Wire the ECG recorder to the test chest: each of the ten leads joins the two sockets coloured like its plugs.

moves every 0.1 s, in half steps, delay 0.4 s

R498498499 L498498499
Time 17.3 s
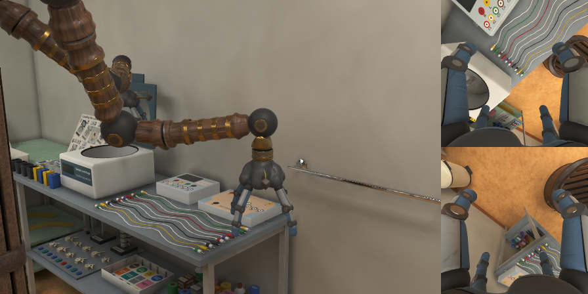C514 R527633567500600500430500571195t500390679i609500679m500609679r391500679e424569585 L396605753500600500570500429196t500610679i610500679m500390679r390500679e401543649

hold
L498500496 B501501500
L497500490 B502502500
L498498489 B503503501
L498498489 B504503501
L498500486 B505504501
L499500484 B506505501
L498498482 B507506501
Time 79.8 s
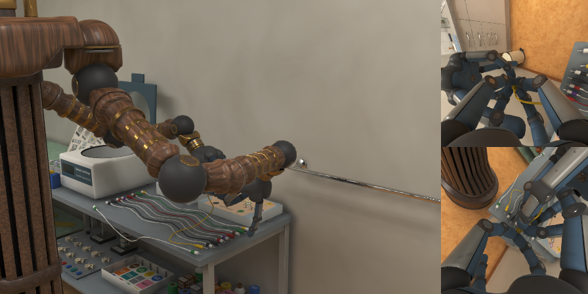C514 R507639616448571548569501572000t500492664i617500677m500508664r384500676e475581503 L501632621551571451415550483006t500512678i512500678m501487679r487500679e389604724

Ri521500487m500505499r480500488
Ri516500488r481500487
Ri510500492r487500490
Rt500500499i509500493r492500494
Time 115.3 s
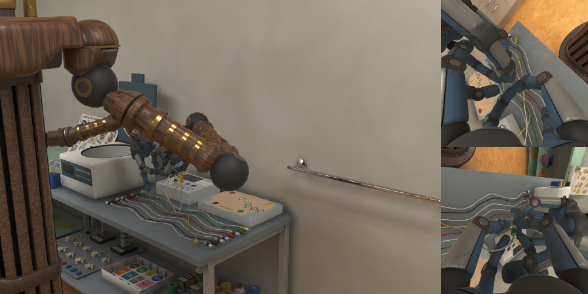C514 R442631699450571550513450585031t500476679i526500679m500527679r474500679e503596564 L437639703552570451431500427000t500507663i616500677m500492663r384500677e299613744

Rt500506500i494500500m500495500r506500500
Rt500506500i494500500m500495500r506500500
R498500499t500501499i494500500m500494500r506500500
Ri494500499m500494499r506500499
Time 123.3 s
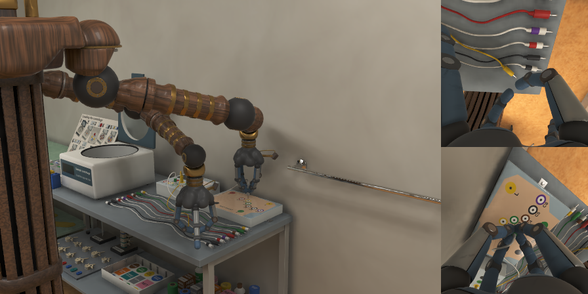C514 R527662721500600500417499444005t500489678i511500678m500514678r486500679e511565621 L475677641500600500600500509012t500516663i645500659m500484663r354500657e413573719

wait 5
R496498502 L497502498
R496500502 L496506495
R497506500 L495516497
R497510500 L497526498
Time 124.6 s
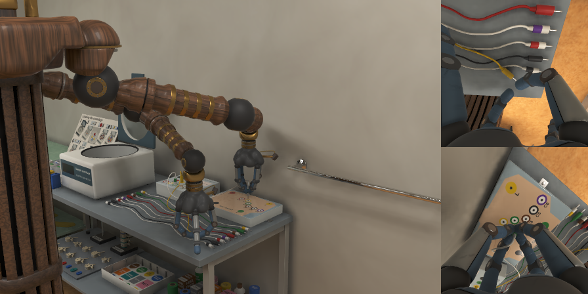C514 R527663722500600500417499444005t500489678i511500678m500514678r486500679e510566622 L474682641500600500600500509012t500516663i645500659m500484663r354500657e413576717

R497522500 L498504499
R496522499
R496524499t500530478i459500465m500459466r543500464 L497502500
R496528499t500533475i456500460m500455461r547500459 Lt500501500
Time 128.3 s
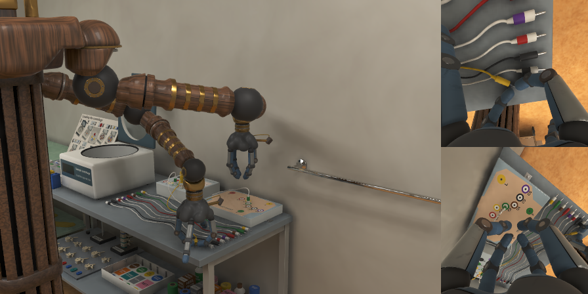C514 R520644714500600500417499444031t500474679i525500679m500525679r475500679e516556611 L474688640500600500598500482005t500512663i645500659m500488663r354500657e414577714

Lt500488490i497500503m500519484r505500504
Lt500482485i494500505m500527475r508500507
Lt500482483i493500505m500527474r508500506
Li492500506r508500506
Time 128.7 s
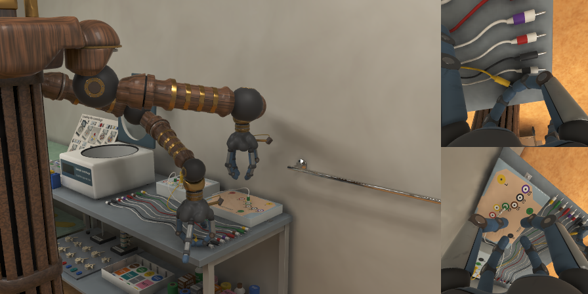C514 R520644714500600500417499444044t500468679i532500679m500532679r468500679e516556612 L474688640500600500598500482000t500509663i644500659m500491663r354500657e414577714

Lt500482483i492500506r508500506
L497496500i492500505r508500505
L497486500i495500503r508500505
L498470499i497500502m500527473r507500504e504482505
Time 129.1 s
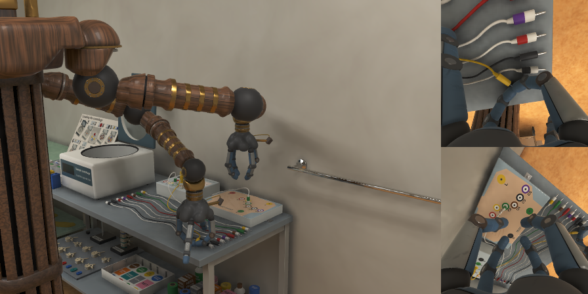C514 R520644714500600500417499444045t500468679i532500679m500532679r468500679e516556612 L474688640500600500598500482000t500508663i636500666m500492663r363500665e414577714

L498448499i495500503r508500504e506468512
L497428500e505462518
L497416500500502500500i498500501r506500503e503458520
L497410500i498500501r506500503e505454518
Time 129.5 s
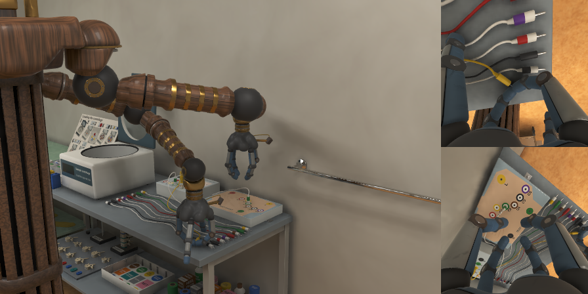C514 R520644714500600500417499444045t500468679i532500679m500532679r468500679e516556612 L474686640500600500598500482000t500508663i628500671m500492663r372500671e414575715

L497408500e506452516
L498410499e505454513
L498414499e505456511
L498420499499498502500i498500501e503460510
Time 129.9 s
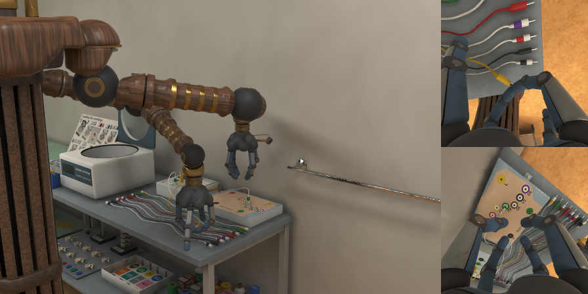C514 R520644714500600500417499444045t500468679i532500679m500532679r468500679e516556612 L474667640501600500598499481000t500508663i624500674m500492663r381500676e415565720

L497436500499490502500
L496458499502480501500
L497478500500464500500
L497492500500450500500
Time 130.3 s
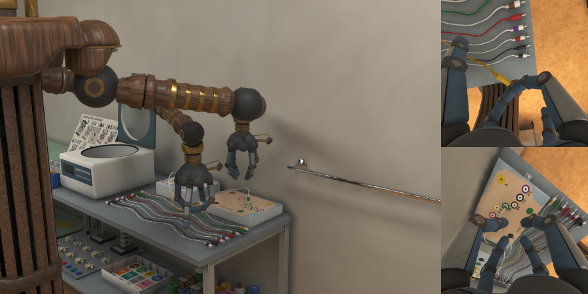C514 R520644714500600500417499444045t500468679i532500679m500532679r468500679e516556611 L475651640501600500598499481000t500508663i623500674m500492663r384500677e416555723

L497498500500440500500e498510499
L498498499500434500500
L496498499500432500500e498512499
L496500499500432500500
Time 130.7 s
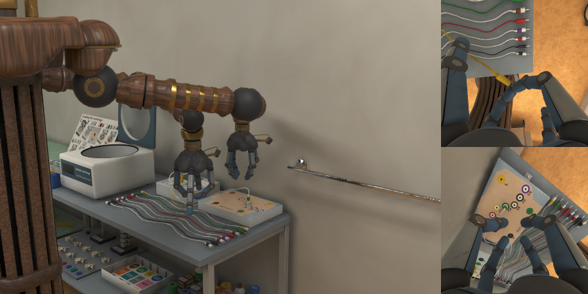C514 R520644714500600500417499444045t500468679i532500679m500532679r468500679e516556611 L474643640500600500600500502000t500508663i621500675m500492663r384500677e415554724

L497498500500432500500e498514499
L497498500500432500500
L497498500500432500500e498512499
L496498499500432500500
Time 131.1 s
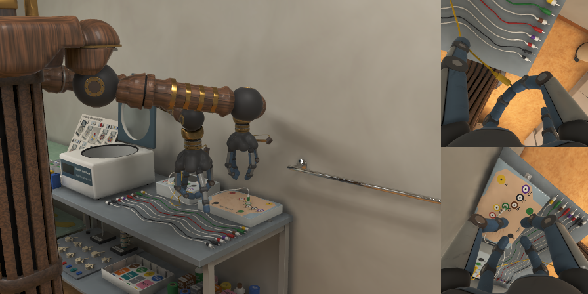C514 R520644714500600500417499444045t500468679i532500679m500532679r468500679e516556611 L474643640500600500587500550000t500508663i621500675m500492663r384500677e415556724

L496498499500432500500
L496500499500432500500e496516499
L498500499500432500500
L497498500498434499500e496512502
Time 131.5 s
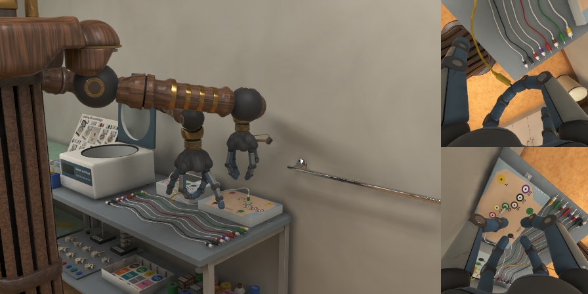C514 R520644714500600500417499444045t500468679i532500679m500532679r468500679e516556611 L475643640500600500550500587000t500508663i621500675m500492663r384500677e414559724

R492496497499504502500 L491498509494436501500
R485490494498512506500 L485496521490438503500
R472482488498524510500 L474496540485440507500
R458474480496538517500 L467496557478440507500e431538571
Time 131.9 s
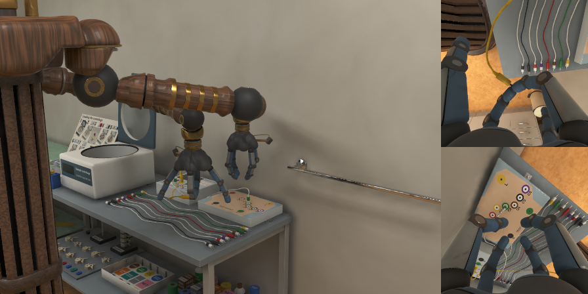C514 R520644714500600500417499444045t500468679i532500679m500532679r468500679e516556611 L474643640500600500500500600000t500508663i621500675m500492663r384500677e413562724

R445466474491550523500e503506482 L460496567474440506500e410544583
R436464470490558528500e503510475 L457496572471440506500e394554582
R435460467490562528500e504518463 L454496573470438508500e382560574
R432460464489564529500e502524455 L454496573470438508500e375560563
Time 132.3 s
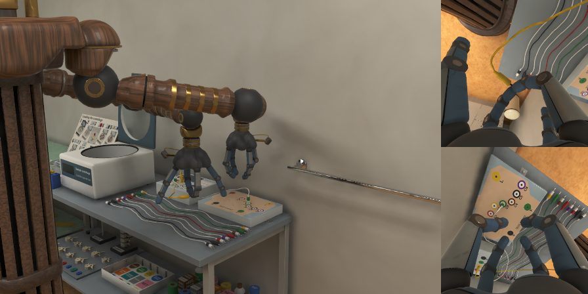C514 R516642712493600499411494456045t500468679i532500679m500532679r468500679e517557609 L471642646499600491454507588000t500508663i621500675m500492663r384500677e403569735

R432462464490564532500e502526448 L454496573470440508500e368562552
R433462463490564532500e500528441 L455496574470440508500e363562538
R433460463491564530500e497532434 L455498574470438508500e360562526
R430462463491562530500e495534428 L454498573473438508500
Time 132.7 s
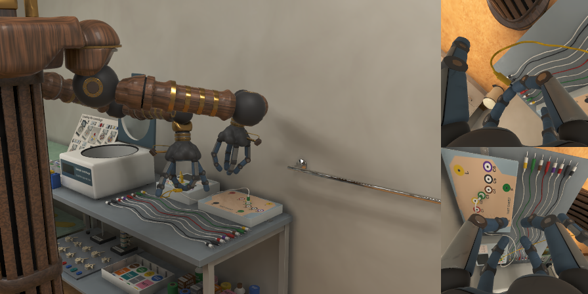C514 R502634706474597500403474499045t500468679i532500679m500532679r468500679e518559599 L462641661504595470418520554000t500508663i621500675m500492663r384500677e377581752

R432462464491562530500e491534423 L452496571473440508500
R432460464490564532500e486534419 L452496571470440508500
R430462463491564533500e481534416 L452498571470438508500
R430464463493562531500e478532413 L453498570473440508500
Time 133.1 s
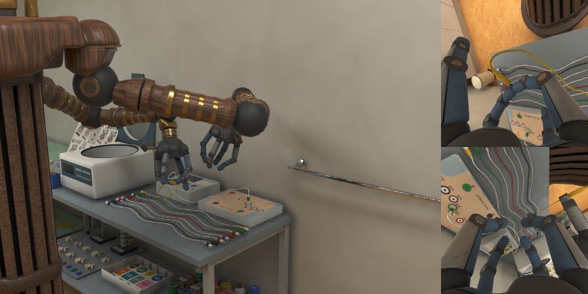C514 R487625698456589511422456545045t500468679i532500679m500532679r468500679e518565583 L453640677517587453403522505000t500508663i621500675m500492663r384500677e345595758

R432464464492560529500 L459498562475446507500
R433468467490556528500 L465498553477454506500
R438486481494546523500 L474498538485468504500
R444506500496534517500 L485498521493480503500
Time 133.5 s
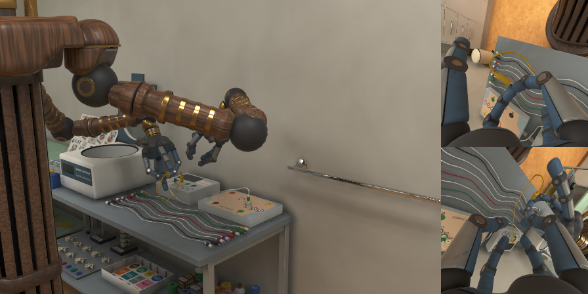C514 R472617691447579529464447577045t500468679i532500679m500532679r468500679e514571563 L443640692537577448411512456000t500508663i621500675m500492663r384500677e315607752

R447528519498520510500e491528509 L495500511496492502500
R451546531499508504500e496530529 L498502503499498502500
R451558539500502503500e496536544
R452558540
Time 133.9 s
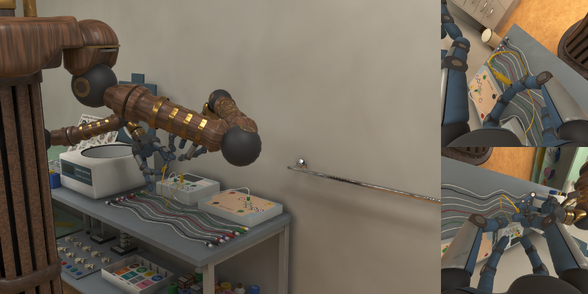C514 R458612686448572546506449586045t500468679i532500679m500532679r468500679e509577551 L437639702550571450429501430000t500508663i621500675m500492663r384500677e300613744

R459550534
R467540526
R478526517
R490512508
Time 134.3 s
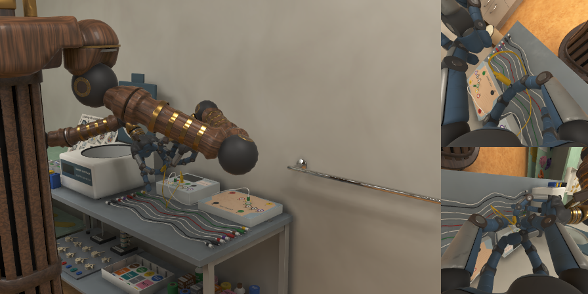C514 R448623693448570549513450586045t500468679i532500679m500532679r468500679e508585560 L437639704551571451431500428000t500508663i621500675m500492663r384500677e300614744

R496504502
R498500499
L498498499
hold
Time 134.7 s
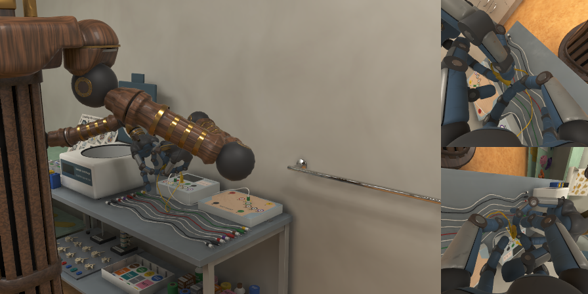C514 R442631699448570549513450586045t500468679i532500679m500532679r468500679e507589565 L437639704551571451431500428000t500508663i621500675m500492663r384500677e300613744

hold
hold
hold
hold
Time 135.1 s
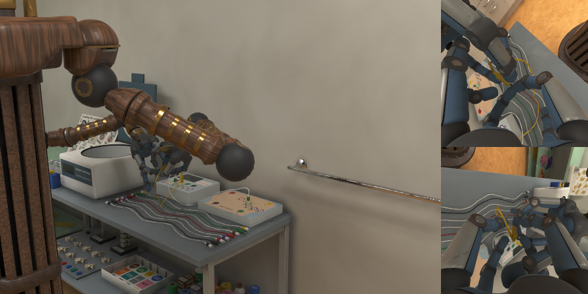C514 R442631699449570549513450586045t500468679i532500679m500532679r468500679e507589565 L437639703551571451431500428000t500508663i621500675m500492663r384500677e300613744

hold
R500498497498500499500t500506500i495500500m500495500r505500500
R500496500497500498500
R500494500496498495500t500506500i495500500m500495500r505500500
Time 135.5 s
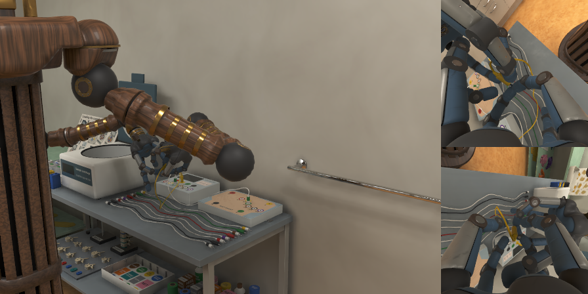C514 R442631699449571549513450586045t500468679i532500679m500532679r468500679e507589565 L437639704551571451431500428000t500508663i621500675m500492663r384500677e300613744

R502494501495498494500t500506500i494500500m500494500r505500500
R500496500495500497500t500506500i495500500m500495500r505500500
Rt500506500i494500500m500494500r505500500
Rt500506500i494500500m500494500r506500500
Rt500506500i494500500m500494500r506500500
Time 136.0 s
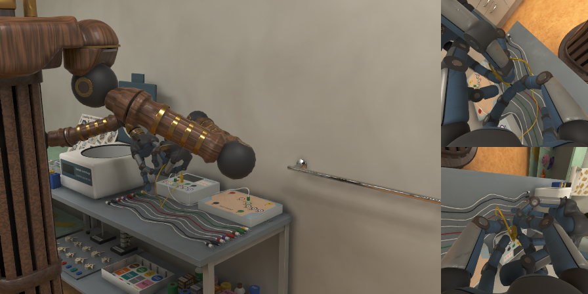C514 R442630699450573547511452587033t500474679i527500679m500527679r473500679e509586568 L437639704551571451431500428000t500508663i621500675m500492663r384500677e300613744

Rt500506499i494500499m500494499r506500499
Rt500506499i494500499m500494499r506500499
Rt500506500i494500500m500494500r506500500
Rt500500499i495500500m500499500
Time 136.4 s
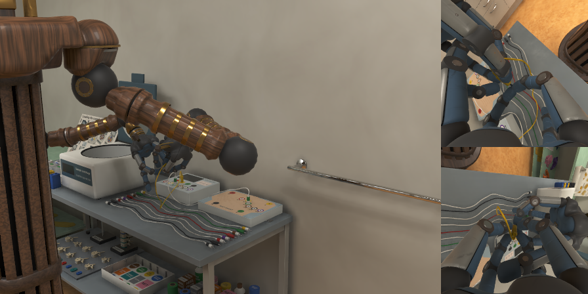C514 R443630699451574546511453588019t500482680i520500679m500520679r479500679e509586568 L437639704551571451431500428000t500508663i621500675m500492663r384500677e300613744

Rt500508496i490500495m500489494r510500495
Rt500524485i469500478m500467478r531500478
Rt500536474i454500459m500452459r546500459
Rt500539469i450500452m500448452r550499452
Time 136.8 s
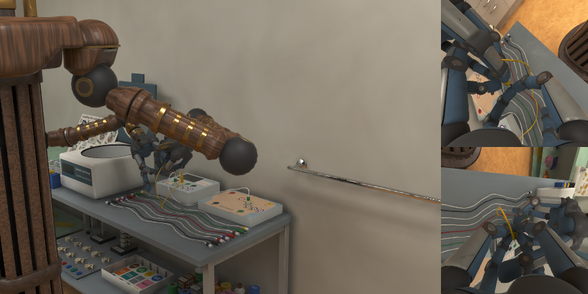C514 R443630699451574546511453588009t500487680i515500680m500516680r485500680e509586568 L437639704551571451431500428000t500508663i621500675m500492663r384500677e300613744

Rr549499453
hold
Rt500537470 Lt500486488i499500500m500522481
Lt500495496m500508494
Lt500501500i501500500m500499500
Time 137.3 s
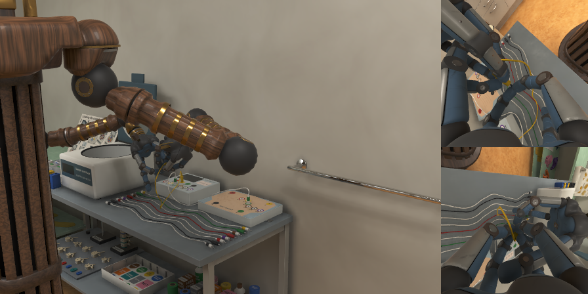C514 R442630699451574546511453588005t500490679i512500678m500514679r487501678e509586568 L437639704551571451431500428000t500508663i621500675m500492663r384500677e300613744

Lt500502500
Lt500502500m500498500
Lt500503500i499500500m500497500
Lt500506500i504500498m500493500r495500497
Li512500492m500493500r483500491
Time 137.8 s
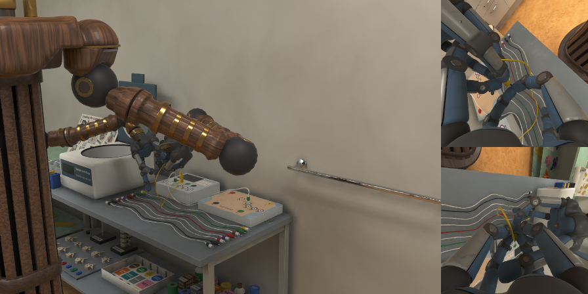C514 R443630699451574545511453588005t500490678i512500678m499514679r487501678e509586568 L437639704551571451431500428000t500508663i622500675m500492663r384500677e300613744

Li513500492m500495500r483500490
Li508500494m500498500r484500489
Lt500501500i516500488r486500489
Lr489500492
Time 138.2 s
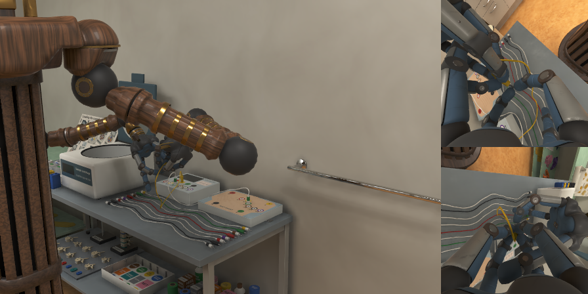C514 R443630699451574546511453588005t500490678i512500678m499514679r487501678e509586568 L437639703551571451431500428009t500514663i628500672m500486663r377500674e300613744

Lr493500495
L497500500r497500497
L493504503i503500498
L490508508i503500497r498500499
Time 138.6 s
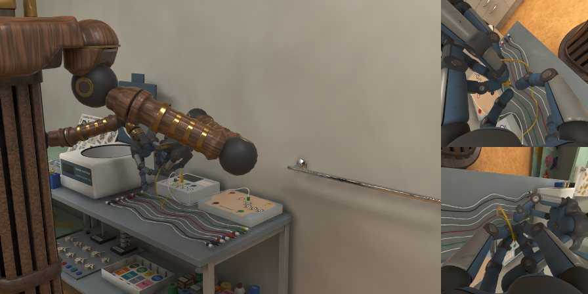C514 R443630699451574546511453588005t500490678i512500678m499514679r487501678e509586568 L437639704551571451431500428012t500516663i640500663m500484663r358500660e300613744

R502498497 L484508513i503500497
R513498485 L474496523i502500498
R531500473500500497500 L465482532
R556502469496500495500e506474467 L459472537
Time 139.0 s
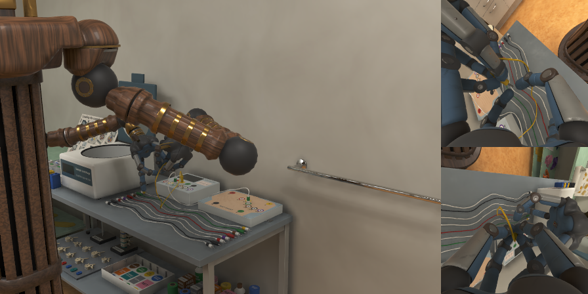C514 R443630699451574546511453588005t500490678i512500678m499514679r487501678e509586568 L436640704551571451431500428013t500516663i644500659m500484663r355500658e298614743

R582506474492500490500e513462478 L456470538
R605512493490500483500e522450503 L460474536502504497500
R621516512484502477500 L462476537509512491500
R628518524482502473500 L453472550517524483500
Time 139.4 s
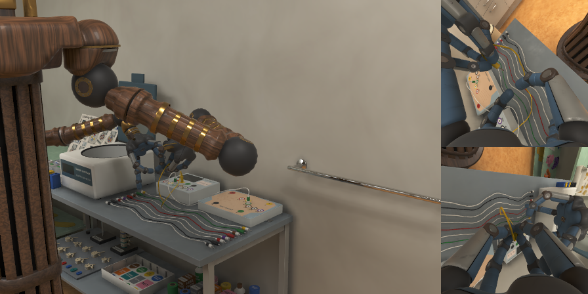C514 R450631695452576545510454588005t500490678i512500678m499514679r487501678e510583562 L429637711551571451431500428013t500516663i646500658m500484663r354500657e291611743

R627520528481502472500e529440562 L441466563524536476500e453462508
R629520529482504470500e525442569 L430460575530544472500
R629518529482504470500e521444571 L425456579534546470500
R629518529482504470500e516448578 L429458573531542470500
